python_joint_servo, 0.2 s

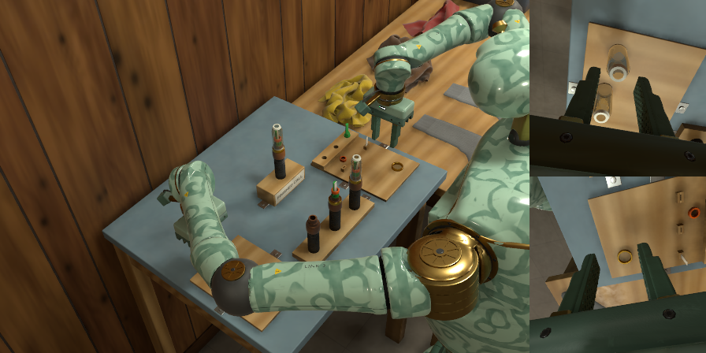R joints 106 50 -101 120 -117 100 -51, 410 -202 157, 0 1 -100, 100 -1 0, 40. L joints 86 39 -84 74 116 -105 67, 569 274 90, 0 0 -100, -2 -100 0, 36. Torso joints 351. Base. Camera -116 784 1097, 50 -52 -69, -77 -63 -8
right.servo_j([1.850, 0.869, -1.764, 2.093, -2.046, 1.745, -0.890])
right.gripper.move(0.040)
left.servo_j([1.500, 0.680, -1.474, 1.292, 2.021, -1.832, 1.166])
left.gripper.move(0.036)
torso.move(0.351)
base.move(0.000, 0.000, 0.000)

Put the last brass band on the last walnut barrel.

right.servo_j([1.794, 0.978, -1.820, 2.101, -2.103, 1.677, -0.952])
